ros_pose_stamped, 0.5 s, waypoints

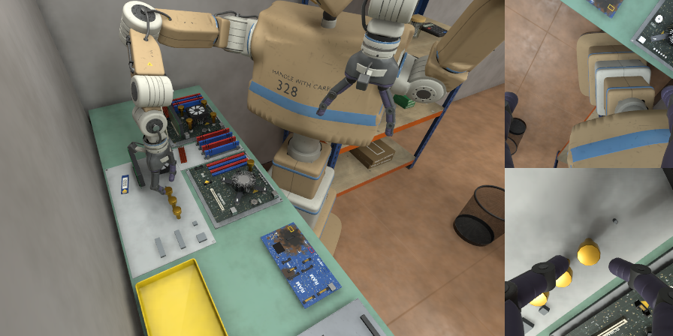R 434 -288 63, 0 0 -100, -98 -17 0, 36, tips 0 -27 146, 0 26 146. L 279 153 352, 0 0 -100, 0 -100 0, 126, tips 0 75 146, 0 -74 147. Base. Camera 846 180 719, -64 -30 -71, -45 89 3
right_pose: {position: {x: 0.4341, y: -0.2883, z: 0.0625}, orientation: {x: 0.766, y: -0.643, z: 0.000, w: 0.002}}
right_gripper: {position: 0.0360}
right_thumb: {thumb_x: 0.0000, thumb_y: -0.0266, thumb_z: 0.1460}
right_index: {index_x: 0.0000, index_y: 0.0260, index_z: 0.1464}
left_pose: {position: {x: 0.2787, y: 0.1530, z: 0.3524}, orientation: {x: -1.000, y: 0.000, z: 0.001, w: 0.001}}
left_gripper: {position: 0.1261}
left_thumb: {thumb_x: 0.0000, thumb_y: 0.0746, thumb_z: 0.1460}
left_index: {index_x: 0.0000, index_y: -0.0740, index_z: 0.1466}
base: {forward: 0.0000, left: 0.0000, turn_left: 0.000}

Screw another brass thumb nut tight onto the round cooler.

right_pose: {position: {x: 0.4348, y: -0.2897, z: 0.0422}, orientation: {x: 0.766, y: -0.643, z: 0.000, w: -0.002}}
right_gripper: {position: 0.0337}
right_thumb: {thumb_x: 0.0000, thumb_y: -0.0236, thumb_z: 0.1460}
right_index: {index_x: 0.0000, index_y: 0.0230, index_z: 0.1464}
left_pose: {position: {x: 0.2786, y: 0.1528, z: 0.3524}, orientation: {x: -1.000, y: 0.000, z: 0.001, w: 0.001}}
